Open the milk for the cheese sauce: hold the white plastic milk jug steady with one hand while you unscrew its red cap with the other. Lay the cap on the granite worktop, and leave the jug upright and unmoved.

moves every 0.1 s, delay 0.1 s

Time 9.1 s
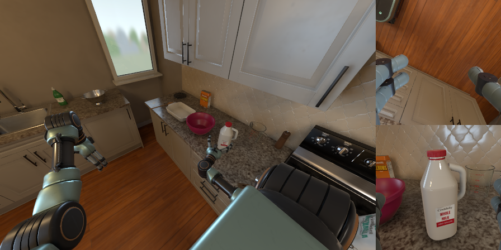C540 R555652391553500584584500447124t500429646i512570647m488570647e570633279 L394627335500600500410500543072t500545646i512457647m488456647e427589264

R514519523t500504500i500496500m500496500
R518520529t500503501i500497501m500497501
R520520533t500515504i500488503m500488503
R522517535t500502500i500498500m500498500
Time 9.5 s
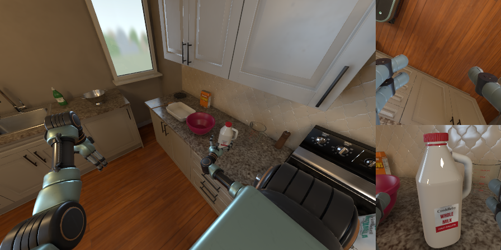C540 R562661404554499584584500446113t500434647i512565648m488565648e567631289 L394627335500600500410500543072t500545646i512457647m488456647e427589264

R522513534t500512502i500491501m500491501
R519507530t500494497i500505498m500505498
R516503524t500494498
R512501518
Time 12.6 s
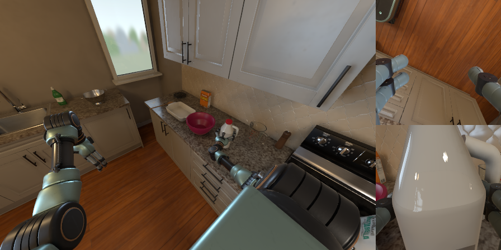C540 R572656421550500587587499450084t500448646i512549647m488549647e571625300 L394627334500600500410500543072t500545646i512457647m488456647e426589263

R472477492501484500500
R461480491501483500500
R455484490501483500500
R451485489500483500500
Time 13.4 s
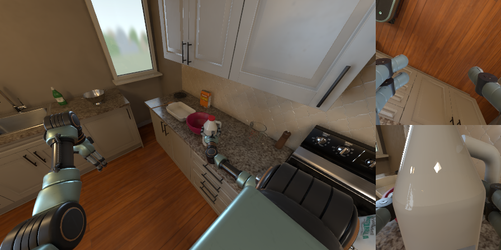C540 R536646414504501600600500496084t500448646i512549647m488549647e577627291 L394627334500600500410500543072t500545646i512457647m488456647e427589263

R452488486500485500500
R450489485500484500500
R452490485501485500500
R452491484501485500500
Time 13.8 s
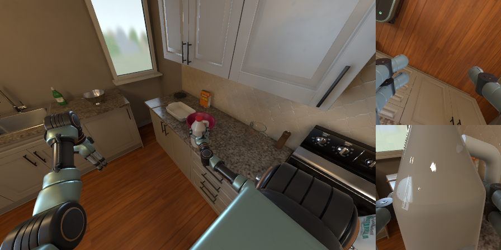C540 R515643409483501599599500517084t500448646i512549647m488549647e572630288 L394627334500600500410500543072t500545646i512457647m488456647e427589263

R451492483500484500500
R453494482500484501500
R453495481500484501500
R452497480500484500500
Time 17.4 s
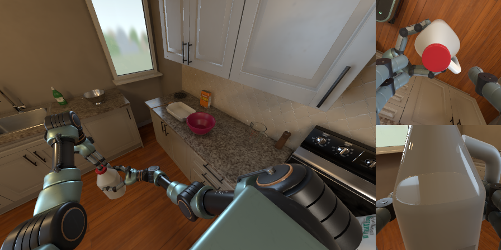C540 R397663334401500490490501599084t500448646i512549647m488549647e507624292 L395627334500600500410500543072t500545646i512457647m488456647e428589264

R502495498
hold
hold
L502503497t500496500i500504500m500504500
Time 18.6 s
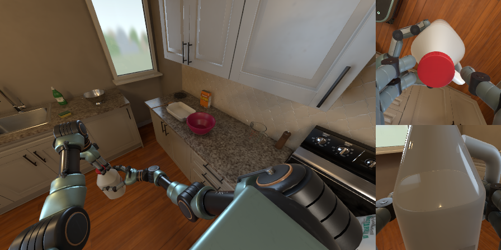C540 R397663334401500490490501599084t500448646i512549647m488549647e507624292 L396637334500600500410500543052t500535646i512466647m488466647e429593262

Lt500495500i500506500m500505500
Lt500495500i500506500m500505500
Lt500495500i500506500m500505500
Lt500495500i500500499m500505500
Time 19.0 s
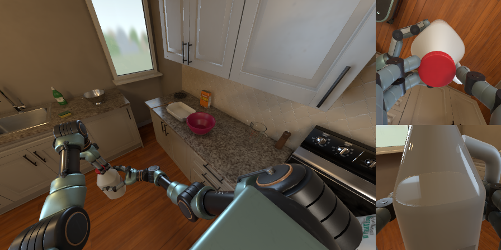C540 R397663334401500490490501599084t500448646i512549647m488549647e507624292 L395637334500600500410500543040t500529646i512472647m488472647e429593262

Lt500494499i500506499m500505499
Lt500481493i500516495m500515495
Lt500470486i500526491m500524491
Lt500475490i500521494m500519494
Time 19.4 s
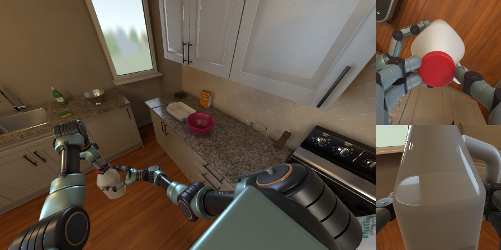C540 R397663334401500490490501599084t500448646i512549647m488549647e507624292 L396637334500600500410500543036t500526645i512473646m488473646e429593262

L503498497
Lt500477491m500519494
hold
R502496498500500501500
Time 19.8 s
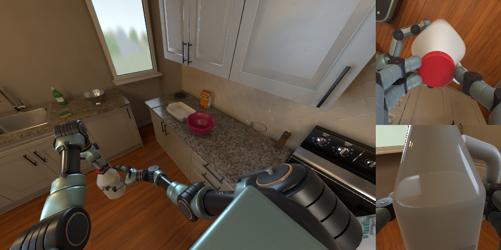C540 R397663334401500490490500599084t500448646i512549647m488549647e507624292 L396637334500600500410500543036t500526645i512473647m488473646e429593262

hold
L501497498500499500500
L501497498500496500500
L501497497501492500500
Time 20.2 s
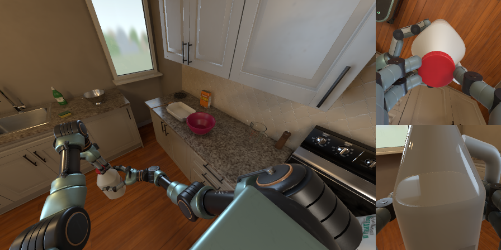C540 R397663334401500490490501599084t500448646i512549647m488549647e507624292 L396637334500600500409500541036t500526645i512473647m488473646e429593262

L502498497501490500500t500475490i500522493m500520493
L502498497500488501500t500472488i500524492m500523492
L502498497500486501500t500469486i500527490m500526491
L501498498500485500500t500468484i500528489m500527490
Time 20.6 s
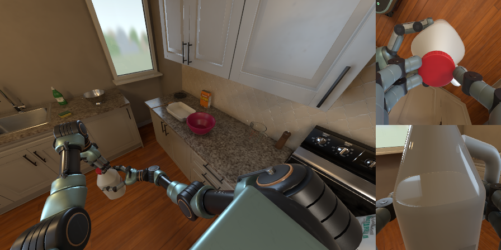C540 R397663334401500488488501599084t500448645i512549647m488549647e507624293 L396637334500600500403500526036t500526645i512473647m488473646e429594262

L501498498500483500500
L501498498500482500500t500468485i500526490
L502498498501482500500
L502497498501486500500m500530490
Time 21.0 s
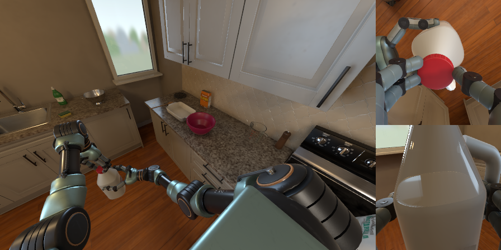C540 R397663334401500488488501599084t500449645i512550647m488550647e507623293 L396637334500600499400500506035t500525644i512475646m488471646e429593262

L502498498
L502498499500496501500i500522492m500531489
R501496496
hold
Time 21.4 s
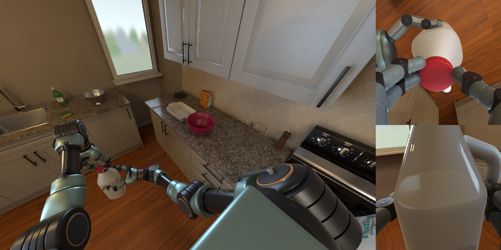C540 R397663335401500489489502599084t500449645i512550647m488550647e507623293 L396637334500600500400500497034t500525644i512477646m488471647e429593262

L501498499501499500500t500484495i500511497m500517496
Lt500501500i500500501m500501500
Lt500501500i500499500m500499500
L502498498t500502500i500498500m500498500
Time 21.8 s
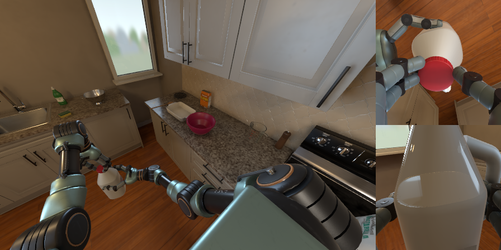C540 R397663335401500489489502599084t500449645i512550647m488550647e507623293 L396637334500600500400500497037t500527645i512476646m488469647e429594262

Lt500503500i500497499m500497500
Lt500508500i500490500m500493500
Lt500512501i500487500m500492500
Lt500509501i500488500m500496500
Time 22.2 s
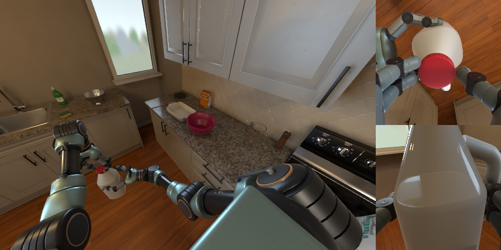C540 R397663334401500489489501599084t500449645i512550647m488550647e507624292 L396636334500600500400500496051t500534645i512468646m488464647e429594262

Lt500505500i500495500
Lt500501500
L502498498500503500500
L502498498500510500500
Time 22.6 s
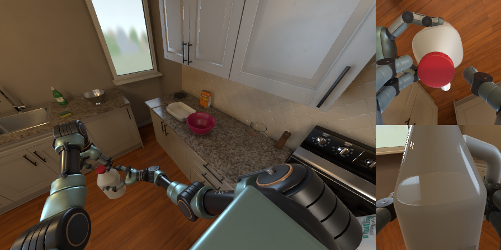C540 R397663334401500490490501599084t500449645i512550647m488550647e507624292 L396637334500600500400500498059t500538645i512462646m488462647e429593262

L501498498500518500500
L501498498500525500500
L501498498500526500500
L501498498501522501500
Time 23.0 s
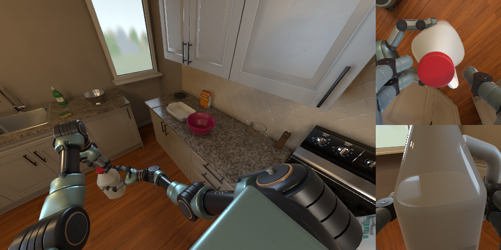C540 R397663334401500490490501599084t500449645i512550647m488550647e507624292 L396637334500600500404501529059t500538645i512462646m488462647e429593262

L501498498501514501500
L502498498500506500500
hold
hold
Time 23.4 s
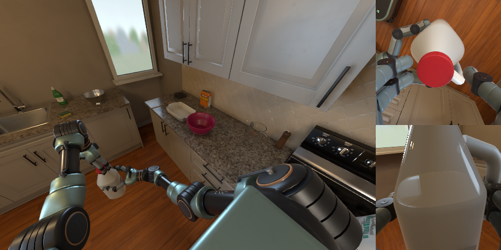C540 R397663334401500490490501599084t500449645i512550647m488550647e507624292 L395636334500600500409500541059t500538645i512462646m488462647e429593262

hold
L503501498t500495500i500505500m500505499
L504502499
L504501499t500495500m500505500
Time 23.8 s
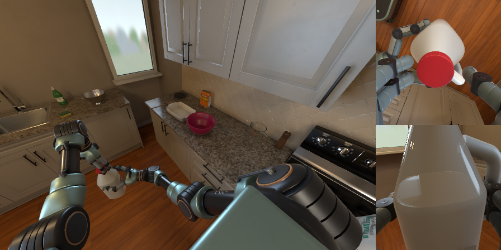C540 R397663334401500490490501599084t500449645i512550647m488550647e507624292 L396637335500600500409500541053t500535645i512465646m488465646e429593262

L503499498t500495500i500505500m500505500
Lt500495500i500505500m500504500
Lt500495500m500505500
Lt500495500i500505500m500505500
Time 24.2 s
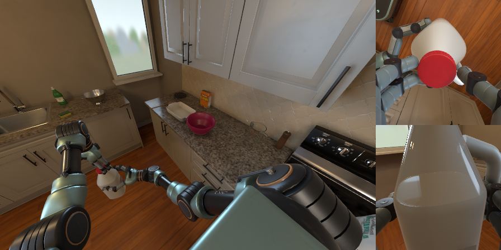C540 R397663334401500490490501599084t500449645i512550647m488550647e507624292 L396638335500600500409500541043t500530646i512470646m488470646e429593262

Lt500495500i500505500
Lt500499500i500499500m500504500
Lt500494498i500504499m500504499
Lt500490497i500507498m500507498
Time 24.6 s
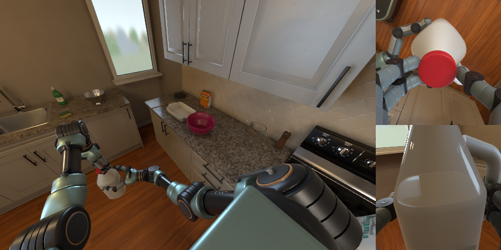C540 R397663334401500490490501599084t500449645i512550647m488550647e507624292 L396638335500600500409500541040t500528646i512471647m488473647e429593262

Lt500497500i500503500m500502500
Lt500502500i500499500m500498500
Lt500503500i500497500m500497500
Lt500504500i500496500m500496500
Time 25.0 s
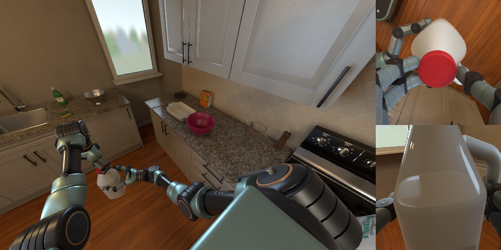C540 R397663334401500490490501599084t500449645i512550647m488550647e507624292 L396638335500600500409500541042t500529646i512470647m488472647e429593262

Lt500505500i500495500m500495500
Li500498500
hold
hold
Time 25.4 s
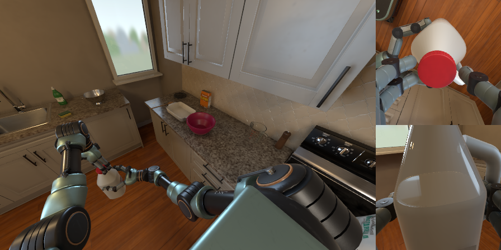C540 R397663334401500490490501599084t500449645i512550647m488550647e507624292 L396638335500600500409500541049t500533646i512467646m488468646e429593262

L501498497
L501498496
hold
hold
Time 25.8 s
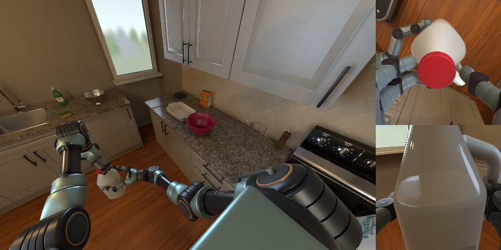C540 R397663334401500490490501599084t500449645i512550647m488550647e507624292 L396638334500600500409500541050t500534646i512467646m488467646e429593262

hold
Lt500495500i500505500m500505500
hold
Lt500495500i500505500
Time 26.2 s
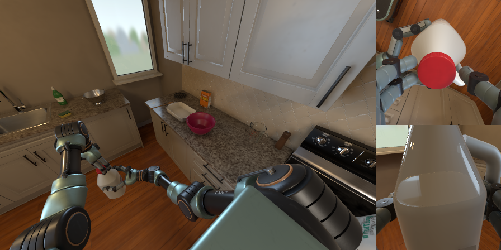C540 R397663334401500490490501599084t500449645i512550647m488550647e507624292 L396638334500600500409500541044t500531646i512469647m488470646e429593262

Lt500495500i500505500m500505500
Lt500495500i500505500m500505500
Lt500499500i500501500m500501500
Lt500487496i500510498m500509498
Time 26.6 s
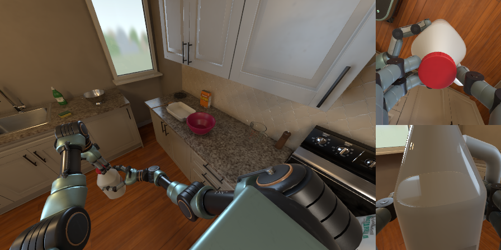C540 R397663334401500490490501599084t500449645i512550647m488550647e507624292 L396638334500600500409500541039t500528646i512472647m488473647e429593262

Lt500474490i500519494m500519494
Lt500465483i500527490m500527490
Li500527490
Lt500466484i500528490m500528490
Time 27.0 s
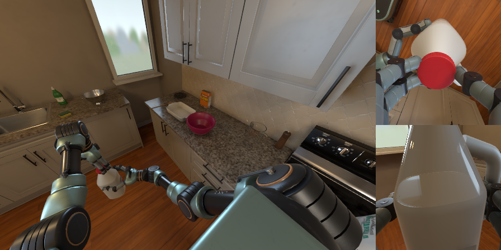C540 R397663334401500489489500599084t500449645i512550647m488550647e507624292 L396638334500600500409500541035t500525645i512473646m488473646e429593262

Lt500467485
hold
hold
L502498498500497500500
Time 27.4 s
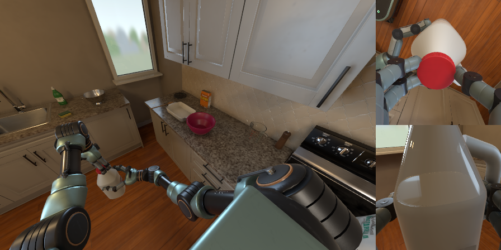C540 R397663334401500489489500599084t500449645i512550647m488550647e507624292 L396638334500600500409500541035t500525645i512473646m488473646e429593262

L501498497500494500500
L501498497501491501500
L501497497501488501500
L502498498500486500500
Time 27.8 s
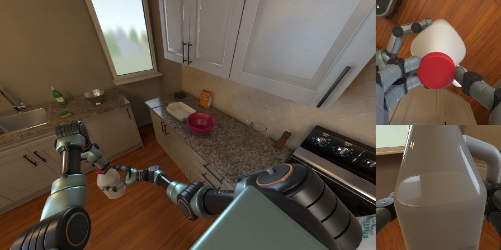C540 R397663334401500488488500599084t500449645i512550647m488550647e507624293 L396638334500600500405500531036t500526645i512473646m488473646e429594262

R502496499500502500500 L502498497500485500500
L501498497500484500500
R501496498 L502498497500482500500
L501498498500481501500
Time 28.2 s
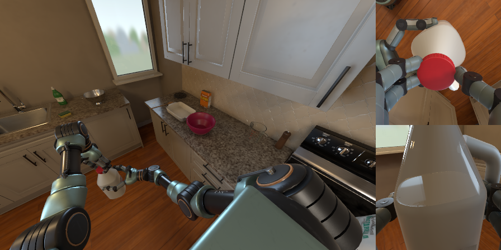C540 R397663334401500488488501599084t500449645i512550647m488550647e507624293 L396638334501600500401501510035t500525645i512475646m488473647e429593262

L501498498501483501500
L501498498501488500500i500525491m500530489
hold
hold
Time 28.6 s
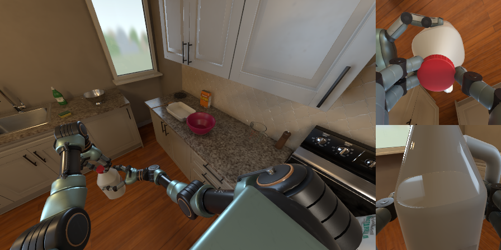C540 R397663334401500488488502599084t500449645i512550647m488550647e507623293 L396638334501600500400501496035t500525645i512475646m488473647e429593262

L502498498500491501500
L502498498500484501500
L502498498500480501500
L502498498500478501500
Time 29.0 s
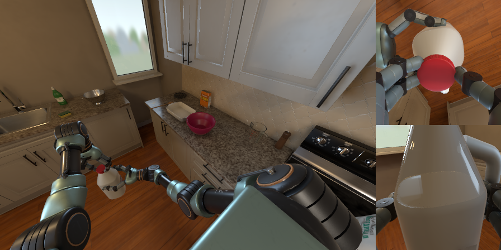C540 R397663334401500488488501599084t500449645i512550647m488550647e507623293 L396638334500600500401500484035t500525645i512475646m488473647e429593262

L502498498501476501500
L502498497501475500500
L502498497500471500500
L502498497500466500500
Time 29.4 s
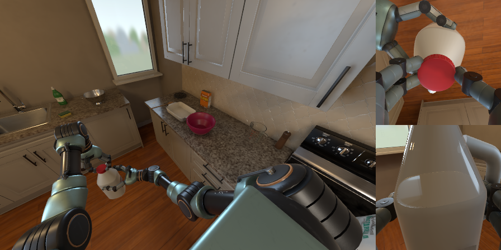C540 R397663334401500490490501599084t500449645i512550647m488550647e507624292 L396638334500600500416500446035t500525645i512475646m488473647e429594262

L502498498500457500500
L502498498500450500500
L502498498499447501500
L503498497499445500500
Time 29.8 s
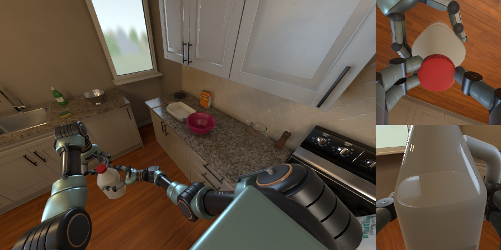C540 R397663334401500490490501599084t500449645i512550647m488550647e507624292 L396638334500600500470500405035t500526645i512475646m488473647e430594262

L503498497500446500500
L503498498500445500500
L503498498500446500500
R502495498502500501500 L502498498500446500500
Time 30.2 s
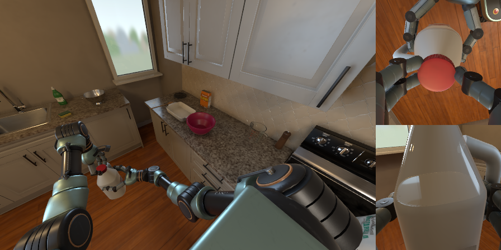C540 R397663334401500490490501599084t500449645i512550647m488550647e507624292 L397638334500600501548501412035t500526645i512475646m488473647e430595262

L502499498499446500500
L503499499499447499500
L503498499500446499500
L502498498500446499500
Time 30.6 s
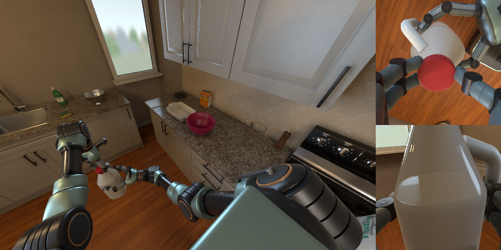C540 R397663334401500490490500599084t500449645i512550647m488550647e507624292 L397638334499600500596501473035t500526645i512475646m488473647e430594262

R500495498 L502499498500446499500
L502499498500447499500
L502499498500447499500
L502498498500445499500
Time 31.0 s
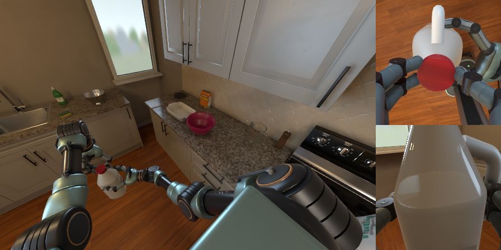C540 R397663334401500490490500599084t500449645i512550647m488550647e507624292 L396638335499600500586501550035t500526645i512475646m488473647e430593262

L502498498501447499500
L502499498501446500500
L501499498501446500500
L501499498501448499500
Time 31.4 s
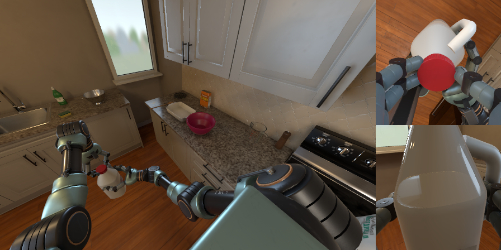C540 R397663334401500490490500599084t500449645i512550647m488550647e507624292 L396638335499600499525501597035t500526645i512475646m488473647e429593263

L501499498501457499500
L501499498501469500500
L501496498501483500500
L502493498
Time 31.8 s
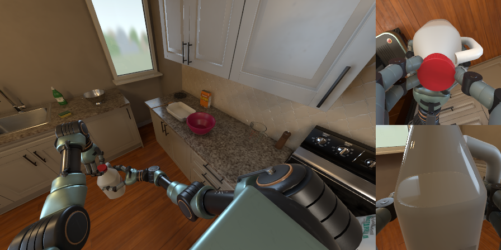C540 R397663334401500490490500599084t500449645i512550647m488550647e507624292 L396637335500600500478500597035t500525645i512475646m488473647e429592263

L502490498
L502490498
L502493497
hold
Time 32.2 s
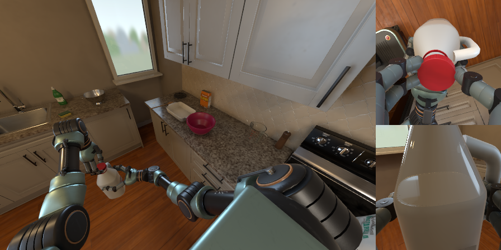C540 R397663334401500490490500599084t500449645i512550647m488550647e507624292 L396634335500600500477500597035t500526645i512475646m488473647e429592263

R502496498500500500500
hold
hold
L501496497
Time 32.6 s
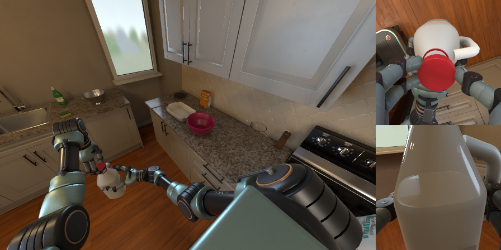C540 R397663334401500490490500599084t500449645i512550647m488550647e507624292 L396634335500600500477500597035t500526645i512475646m488473647e429592263

L501493497
L502489498
L502488498
L502489498
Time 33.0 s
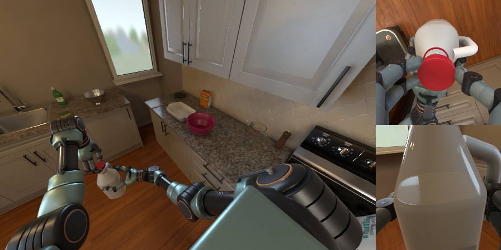C540 R397663334401500490490500599084t500449645i512550647m488550647e507624292 L396631335500600500477500597035t500526645i512475646m488473647e429591263

R503496499 L502491497
R507496503500501500500
R512497508500503500500
R517499514500506500500 Lt500468486m500530488
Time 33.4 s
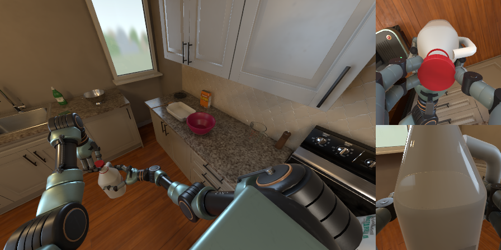C540 R399663336400500492492500600084t500449645i512550647m488550647e509625292 L396629335500600500477500597035t500526645i512475646m488473647e429590264

R522499519500508500500
R528497523500510500500
R532495526500512501500
R535493528500514501500
